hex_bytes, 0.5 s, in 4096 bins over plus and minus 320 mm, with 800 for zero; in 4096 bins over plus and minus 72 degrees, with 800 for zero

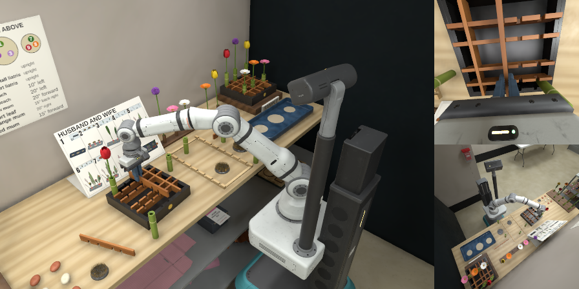R -343 943 1089, 3 100 -3, -61 -1 -79, 7. Base. Camera 1034, -1 58 81, 100 2 0

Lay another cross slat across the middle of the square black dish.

7EC7FE86A7F880B7FFFFF800800800
